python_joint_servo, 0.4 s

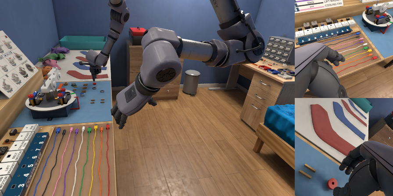R joints -48 28 73 -9 -52 144, -64 -598 55, -2 -3 -100, -51 -86 4, 36, tips 15 22 124, 23 73 126, 5 72 125, -11 40 66, -27 38 59. L joints -35 26 138 51 -86 0, 180 210 268, -53 -26 -81, -77 55 32, 96, tips 15 12 123, 26 -105 124, 5 -106 125, -16 -106 122, -40 -102 103. Torso joints 772. Base. Camera 493 598 568, -60 -65 -46, -75 66 5
right.servo_j([-0.831, 0.494, 1.269, -0.154, -0.909, 2.519])
right.gripper.move(0.036)
right.move_thumb(0.015, 0.022, 0.124)
right.move_index(0.023, 0.073, 0.126)
right.move_middle(0.005, 0.072, 0.125)
right.move_ring(-0.011, 0.040, 0.066)
right.move_little(-0.027, 0.038, 0.059)
left.servo_j([-0.603, 0.448, 2.403, 0.895, -1.500, 0.000])
left.gripper.move(0.096)
left.move_thumb(0.015, 0.012, 0.123)
left.move_index(0.026, -0.105, 0.124)
left.move_middle(0.005, -0.106, 0.125)
left.move_ring(-0.016, -0.106, 0.122)
left.move_little(-0.040, -0.102, 0.103)
torso.move(0.772)
base.move(0.000, 0.000, 0.000)

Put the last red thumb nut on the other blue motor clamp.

right.servo_j([-0.704, 0.443, 1.068, -0.209, -0.823, 2.496])
right.gripper.move(0.035)
right.move_index(0.023, 0.073, 0.125)
